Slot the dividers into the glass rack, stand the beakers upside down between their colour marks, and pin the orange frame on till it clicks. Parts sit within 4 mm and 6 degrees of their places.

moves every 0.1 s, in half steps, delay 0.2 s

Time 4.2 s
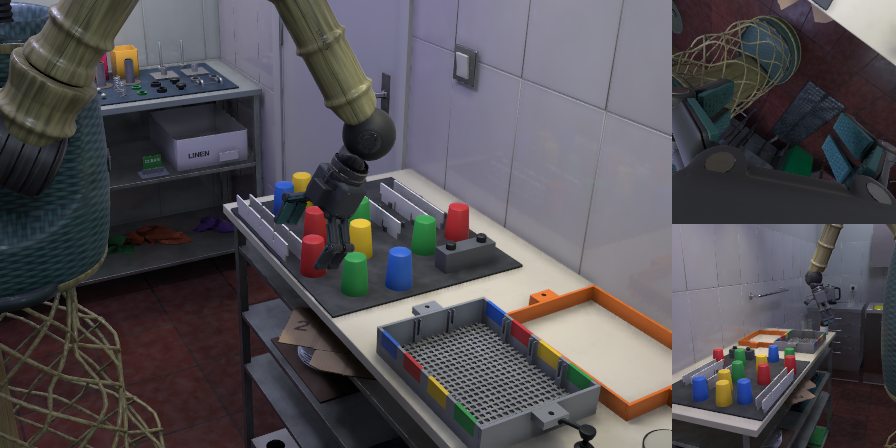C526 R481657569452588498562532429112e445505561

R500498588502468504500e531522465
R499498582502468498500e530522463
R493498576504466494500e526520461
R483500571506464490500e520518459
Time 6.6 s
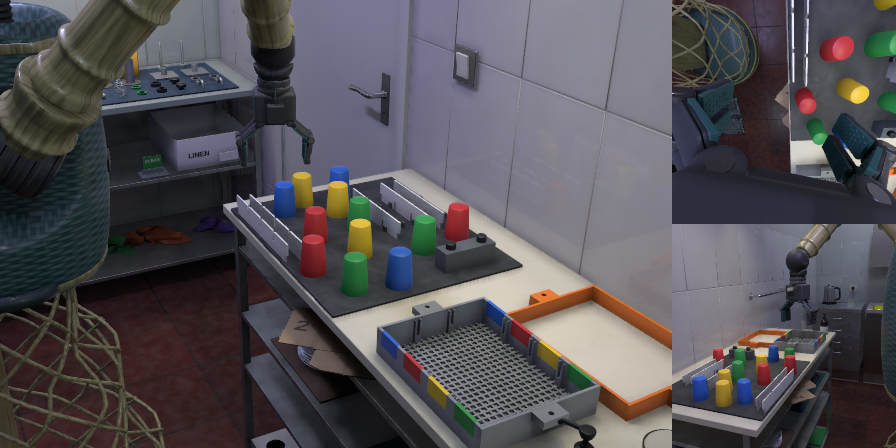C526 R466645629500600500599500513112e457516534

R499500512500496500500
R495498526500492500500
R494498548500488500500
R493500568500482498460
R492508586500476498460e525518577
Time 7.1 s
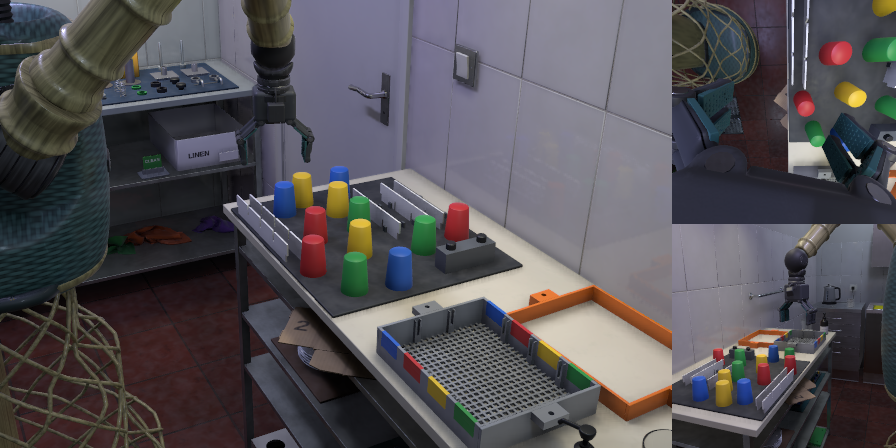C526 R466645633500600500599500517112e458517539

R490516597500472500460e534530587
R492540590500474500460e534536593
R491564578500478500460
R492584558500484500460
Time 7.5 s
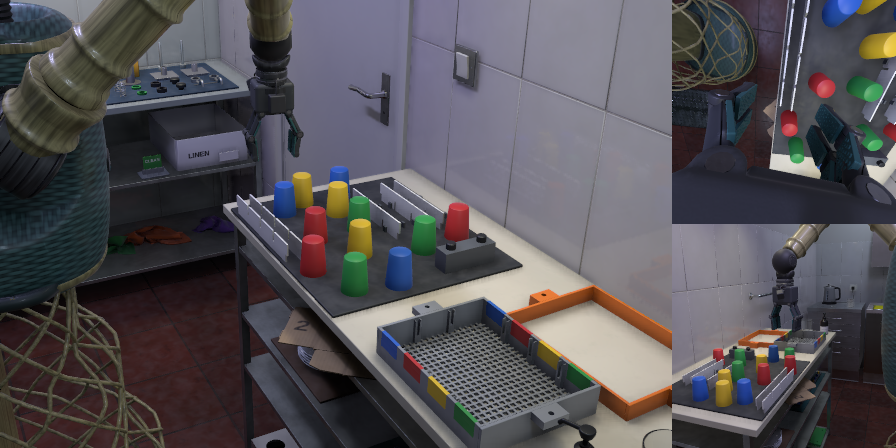C526 R464649655500600499593500537060e464522558

R494594540502490500483e527548577
R497596524502494500500e527550563
R499592512502496500500e520544555
R498576506e514536545
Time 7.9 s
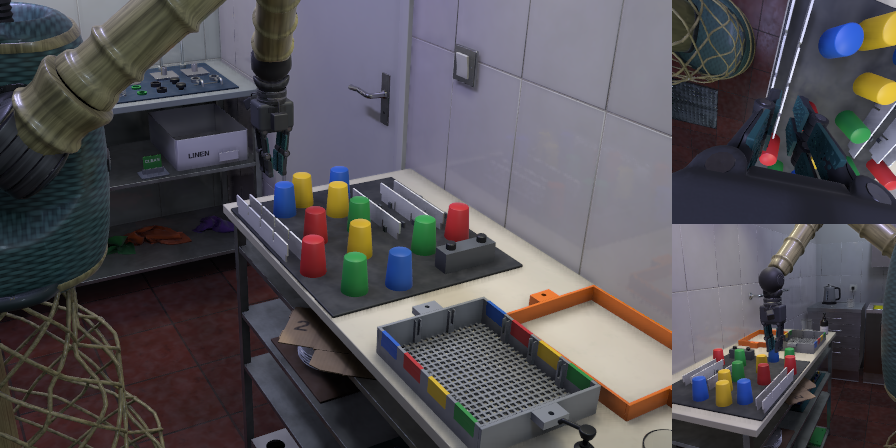C526 R463669665500600499589500546018e471533576

R498560504e509526534
R500540500
R500524500
R500510500
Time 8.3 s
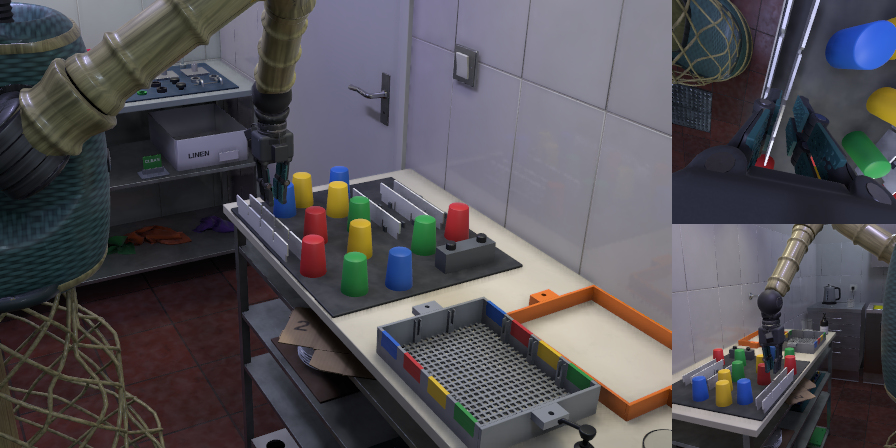C526 R462682666500600499589500546018e473539584

R500504500500498500500
hold
hold
R502514498502502498500
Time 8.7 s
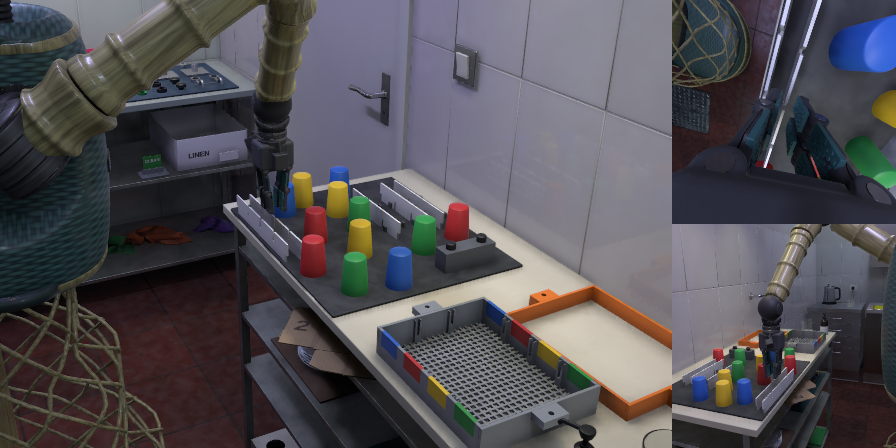C526 R463685666500600499588500547018e473540585

R504532496
R502540496
R502540500e509524520
R500530500
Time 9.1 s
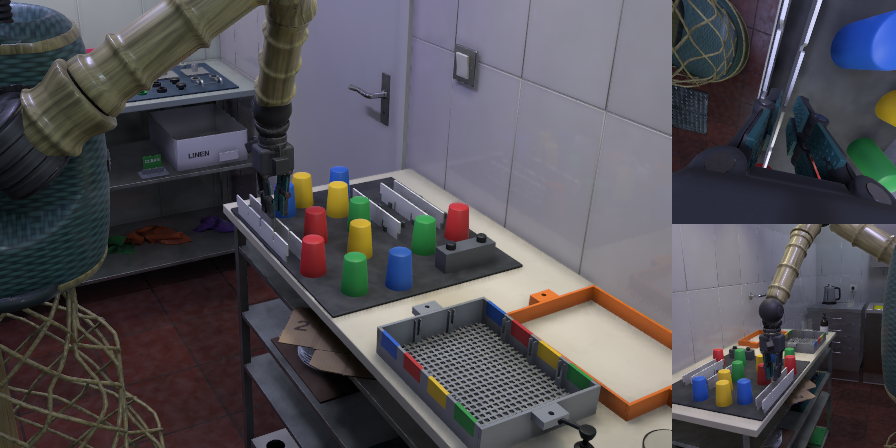C526 R463689666501600500589499546018e474542588

R498518500
R498508500
hold
hold
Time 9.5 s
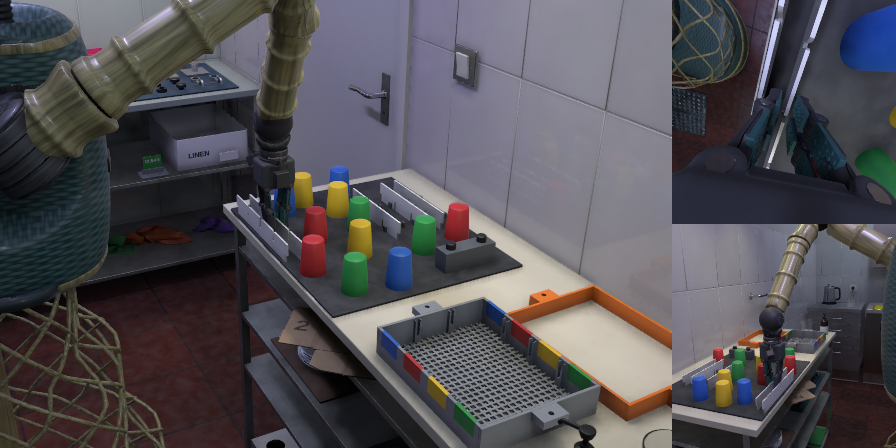C526 R463695665501600500589499546018e475545591

R500500500500500500482
hold
hold
hold
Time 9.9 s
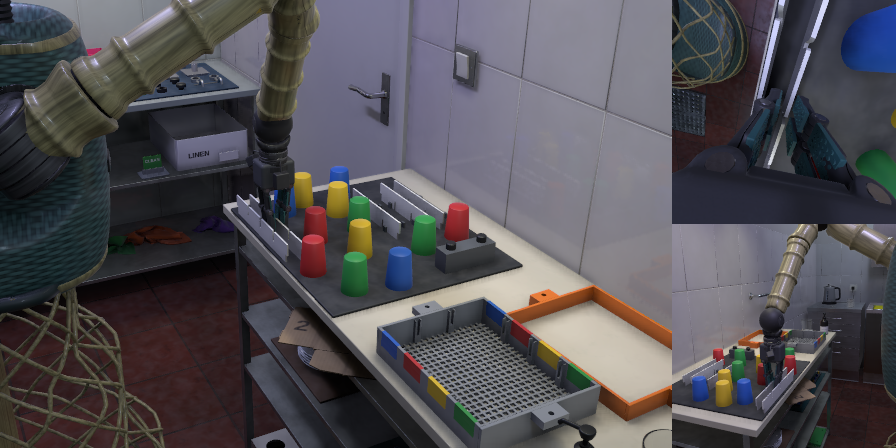C526 R463695666501600500589499546003e475545591

R500494500
R500470500
R500442498
R504418494e492462446
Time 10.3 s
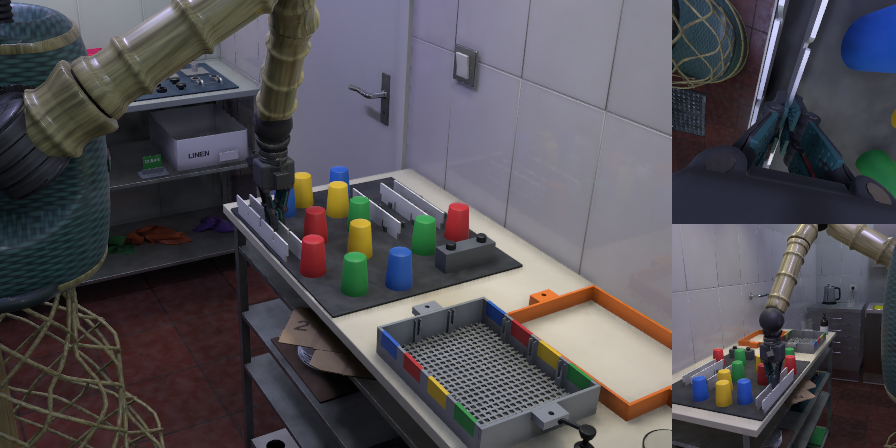C526 R463694665501600500589499546003e474543589

R509408486e493460430
R523412467e494460416
R536424446e496466406
R547448428e500480400
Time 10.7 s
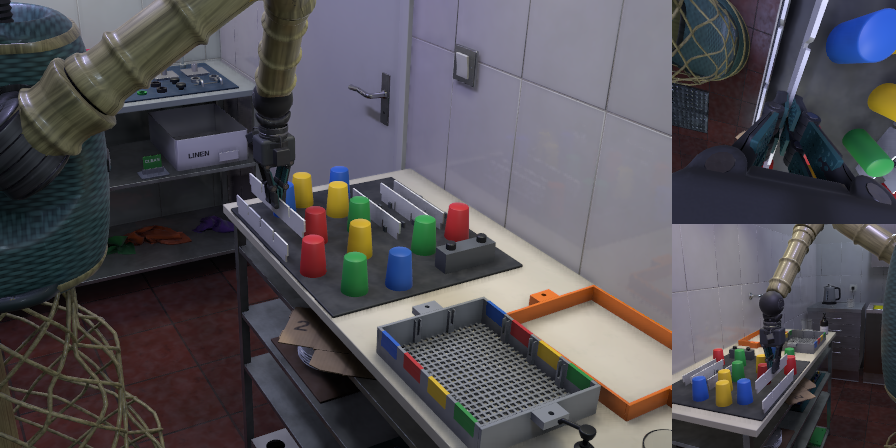C526 R465676663501600501589498546003e472534575

R552474416498500500500e504492402
R556490410e504500406
R558498409e504504410
R558500409e502508412
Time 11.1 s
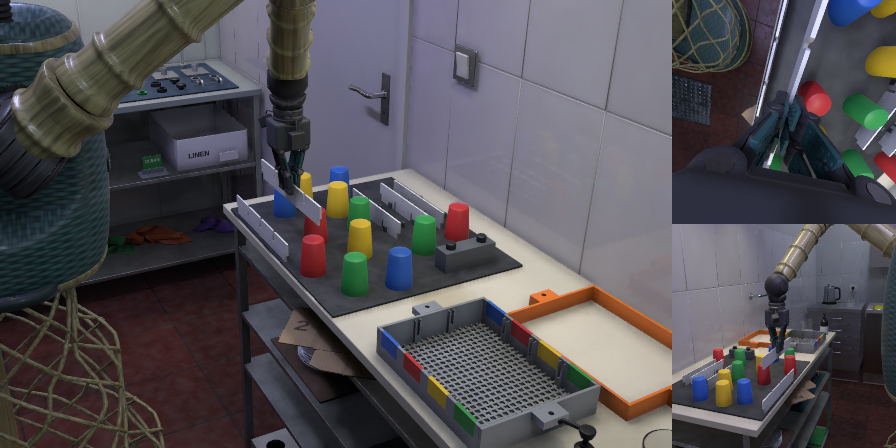C526 R477666644501600500589499546003e472531552

R558500409498500498500e498510412
R558500409e494512414
R558500409498502498500e492512416
R558498409e490514416
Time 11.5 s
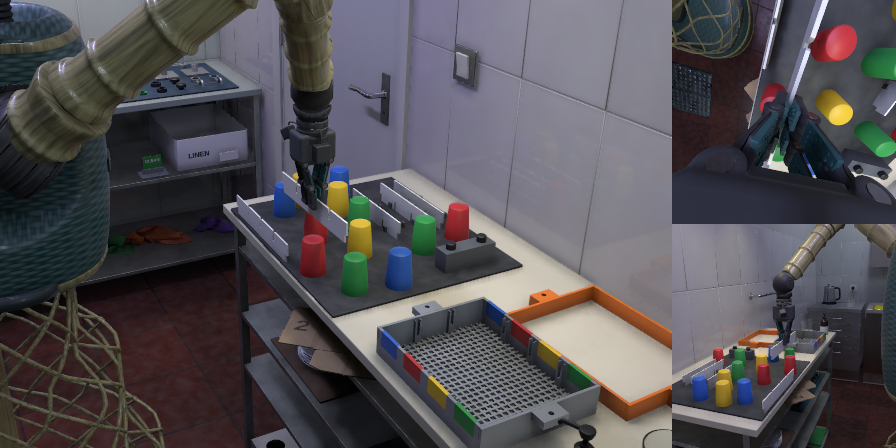C526 R488666626501600500589499546003e472534532

R558500409e489516418
R558500409e487520422
R558498409498500498500e483520425
R558498409e481520429
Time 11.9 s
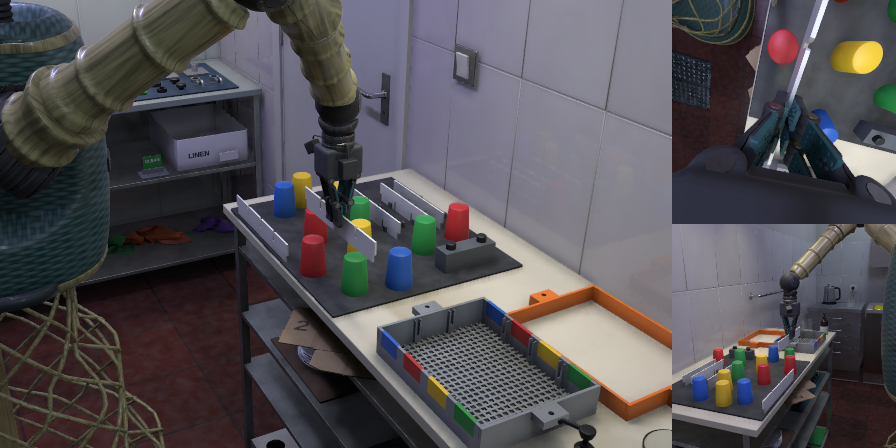C526 R501666606501600500589499546003e470538513

R558498409e481522433
R558498409e481522435
R558500409496500498500e481524439
R560500409e482524443
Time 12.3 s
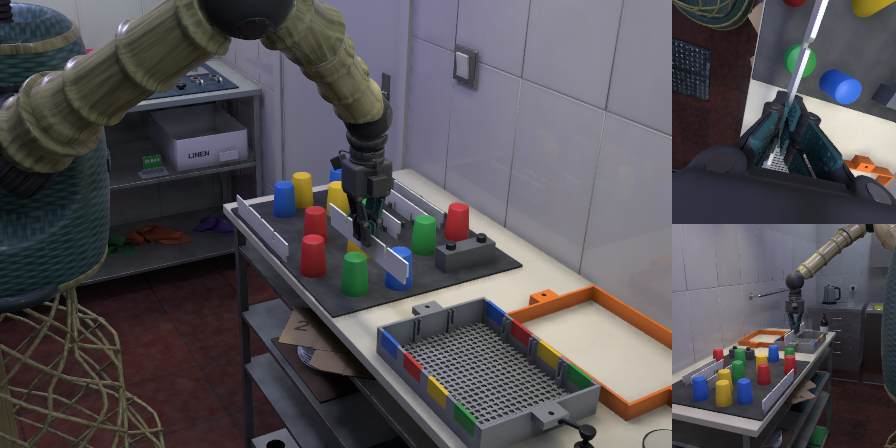C526 R515666583502600499589499546003e465543496

R558498409e482524447
R558498409e482524451
R558498409e482526455
R558498411498502498500e484526459
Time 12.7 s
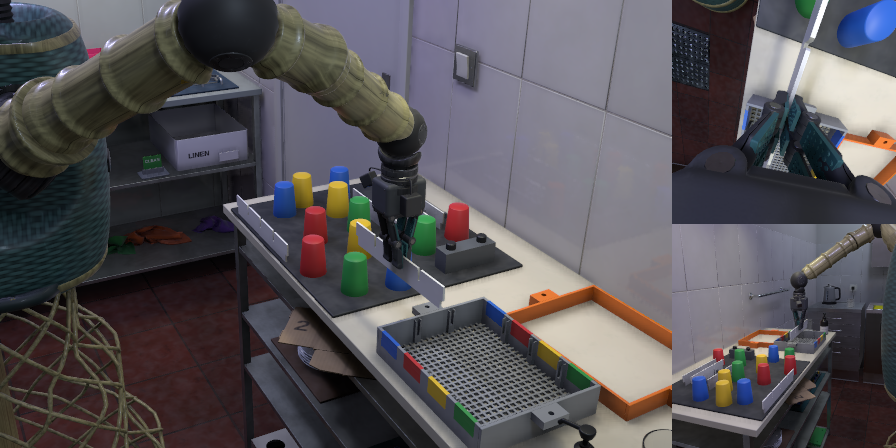C526 R527666564502600498589499546003e461549483

R558498411e489524466
R558502411e491524470
R554506416e493528472
R547518426e501528482
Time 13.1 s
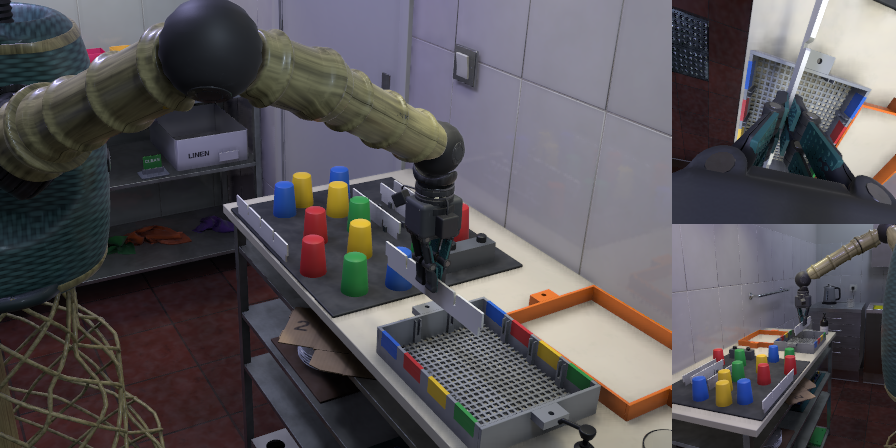C526 R539666544502600498589499545003e458555474

R540532440498500498500e508526490
R526544463e514526497
R515548481e516524503
R506538494e512518503
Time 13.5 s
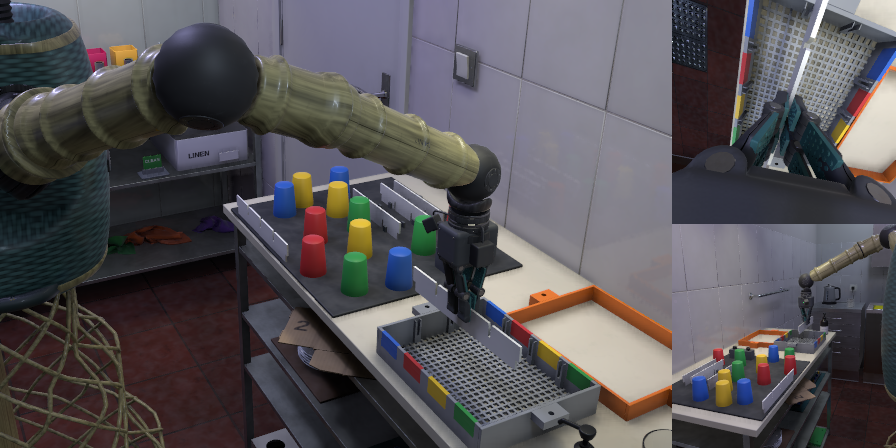C526 R550674528502600497589499545003e459561471

R500522498
R498510502
hold
hold
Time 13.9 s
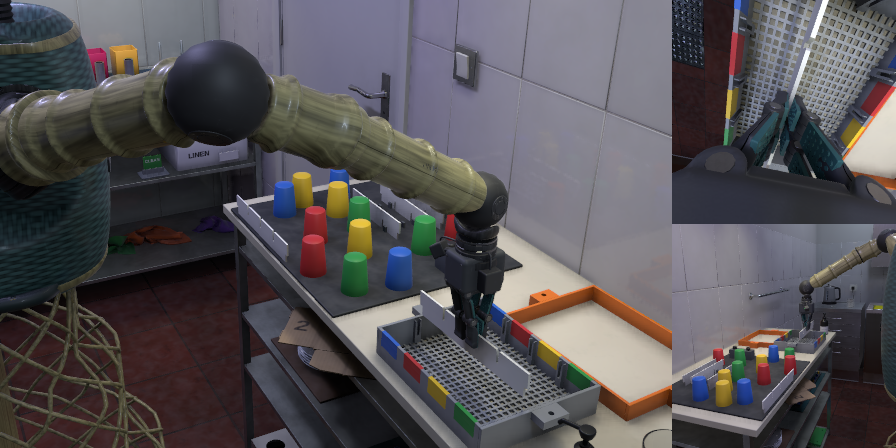C526 R550680527503600497589499545003e461564472

hold
hold
hold
R498496502
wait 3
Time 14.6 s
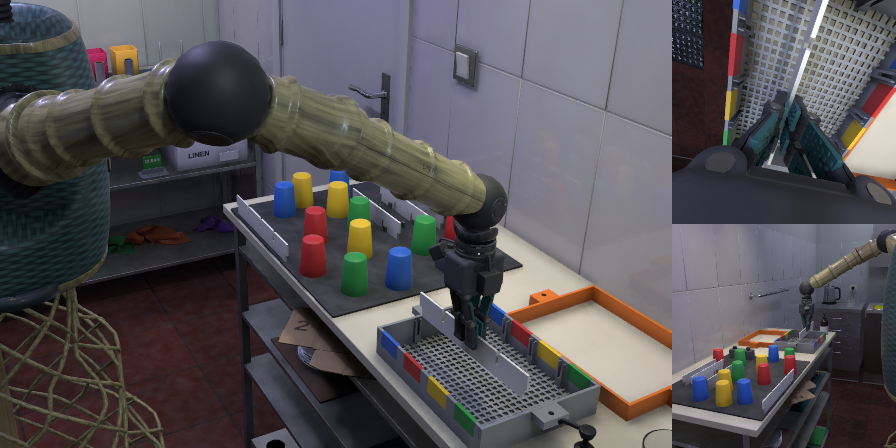C526 R550680527503600497589499545003e461564472

R496508500
R494518498498500502500
R494522498
R498520502
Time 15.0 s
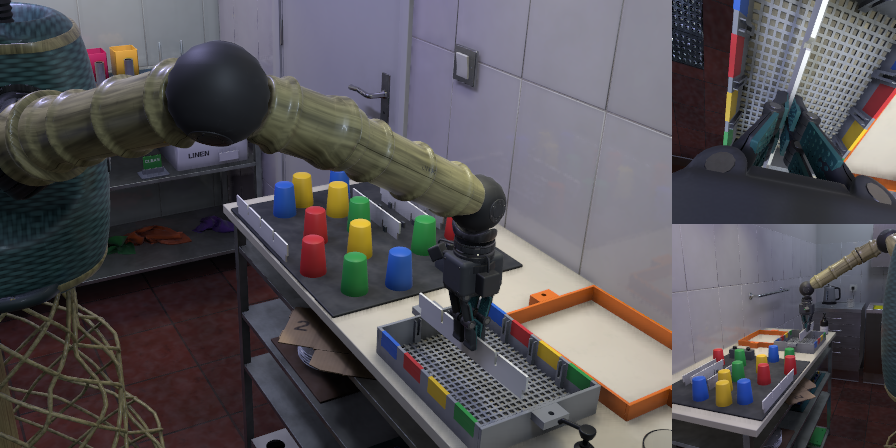C526 R550682527502600496589500545003e461564472

R500520502
R500518502
R498514502
R496510504
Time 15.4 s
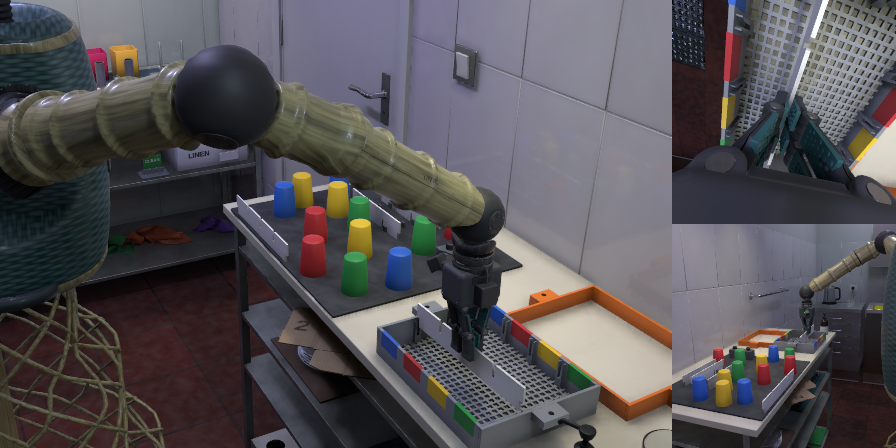C526 R550686527502600496589500545003e463566473

R496512504502500500500
R498514502
R500518500504500502500
R500520500506500502500
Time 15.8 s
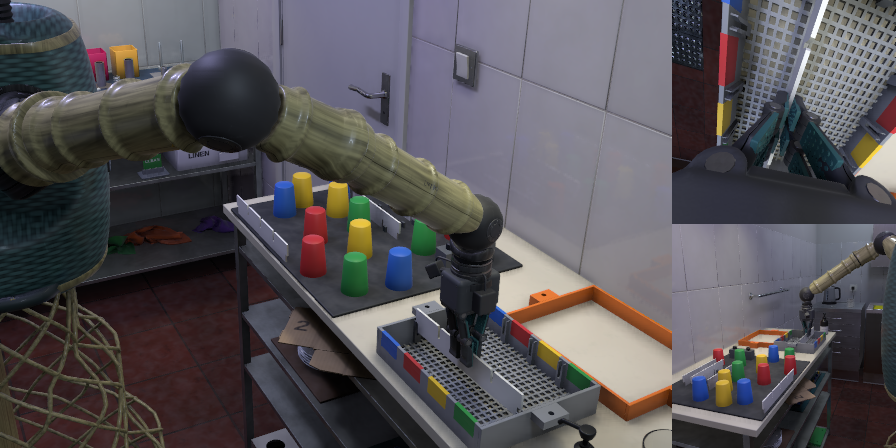C526 R549689527502600497589500545003e464567474

R500522500504500502500e504522492
R500520500
R498514500
R498508500
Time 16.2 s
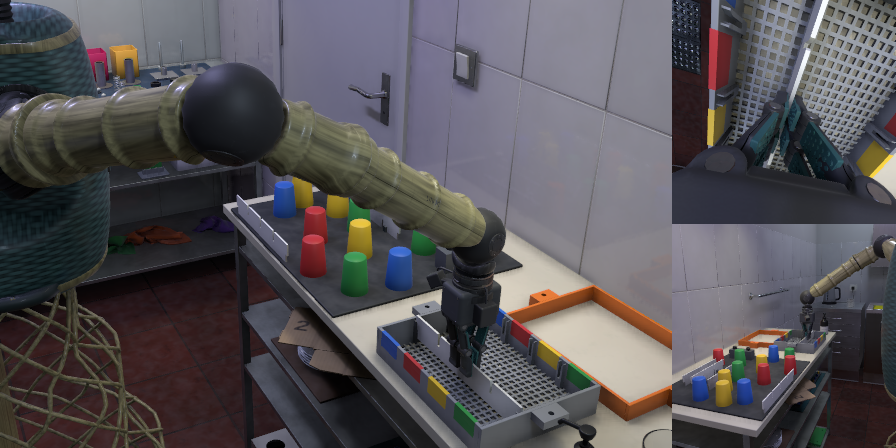C526 R549695527500600500589500545003e465571473

hold
hold
R500498502
hold
R500498502500500500510
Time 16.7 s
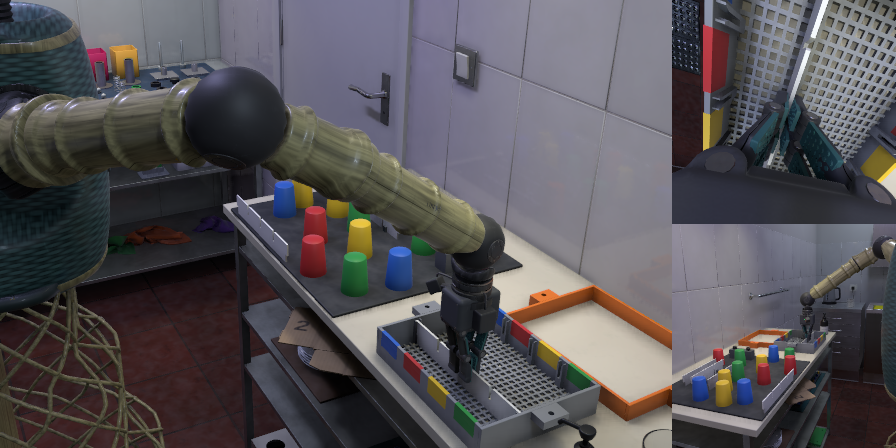C526 R549696527500600500589500545003e465571473

hold
hold
hold
R498496500
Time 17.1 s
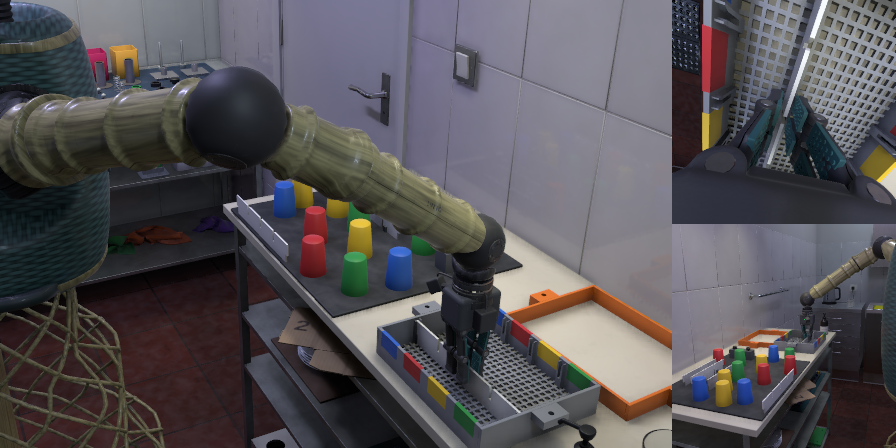C526 R550696527500600500589500545016e466571473

R498478500
R498456502
R493436512
R481430527e480470493
R466440549e484468501
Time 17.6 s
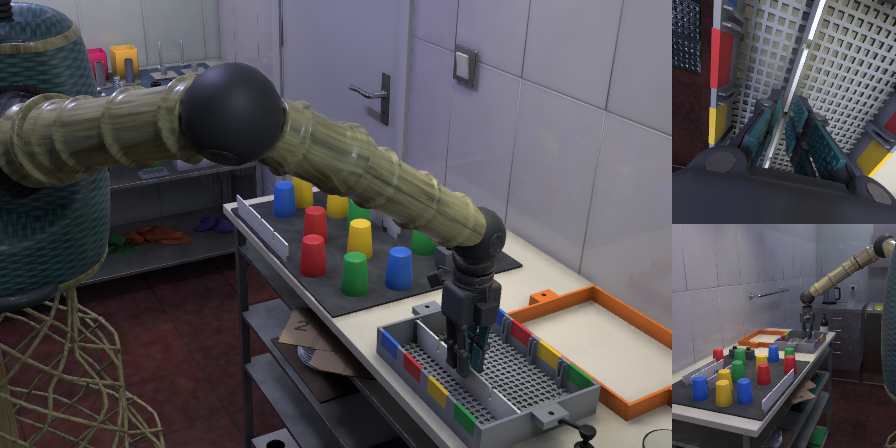C526 R549689527500600500589500545016e463567472

R453458570e493466512
R444476584e501466524
R438490593500500502503e509470532
R434498595500500502503e514472535
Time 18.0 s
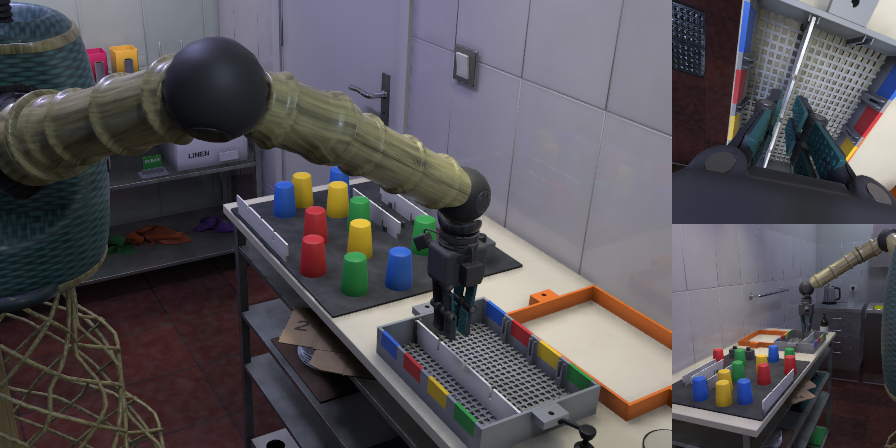C526 R539678542501600500589499545016e461560474

R434500593e518472543
R436500593e520474547
R436500595
R436500593
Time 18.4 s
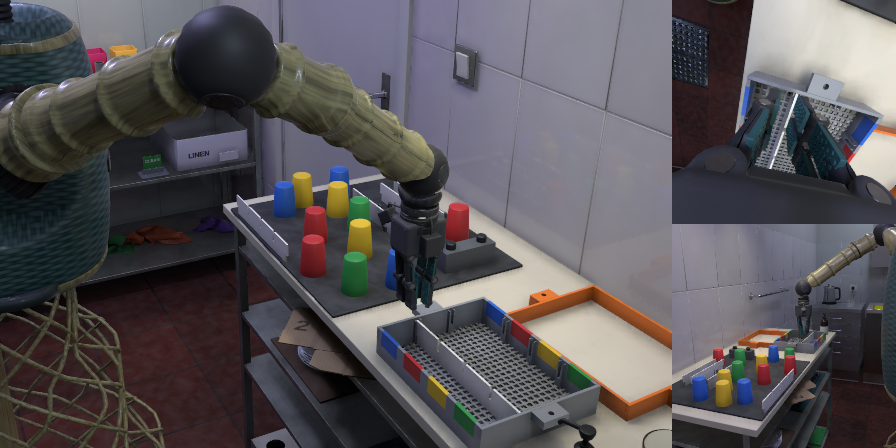C526 R525677562500600499589500545019e464553484

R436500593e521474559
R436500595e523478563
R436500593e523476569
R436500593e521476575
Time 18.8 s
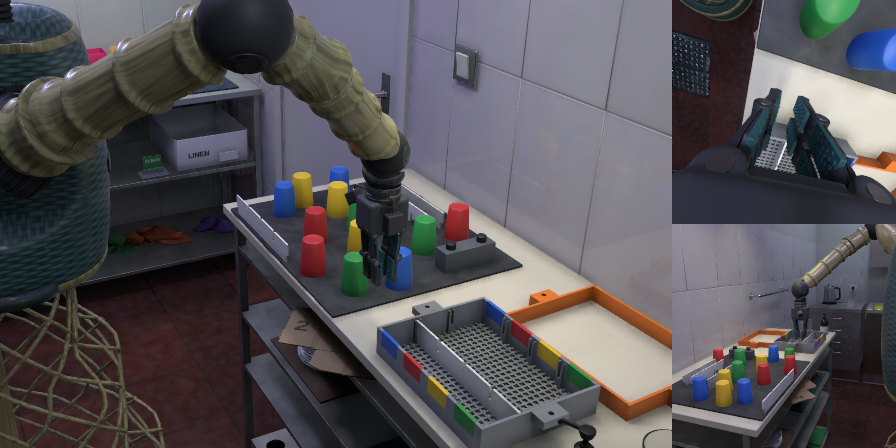C526 R511677583500600499589500545019e469547498

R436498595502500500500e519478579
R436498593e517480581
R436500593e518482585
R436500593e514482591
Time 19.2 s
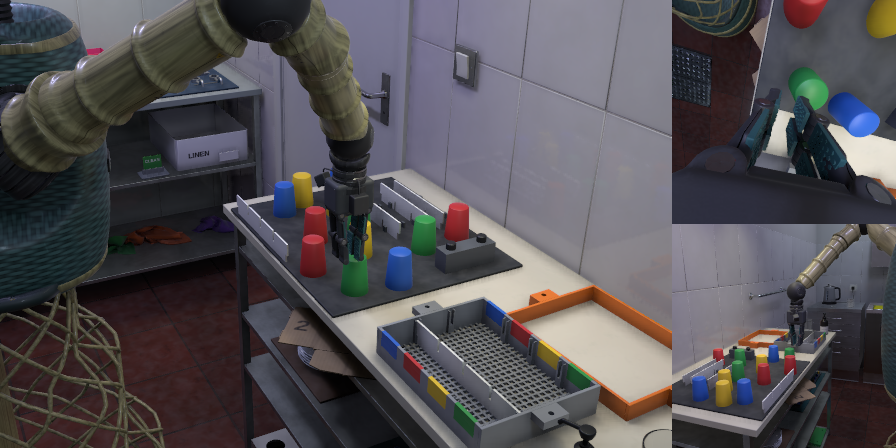C526 R499677601501600500589499545019e473541516

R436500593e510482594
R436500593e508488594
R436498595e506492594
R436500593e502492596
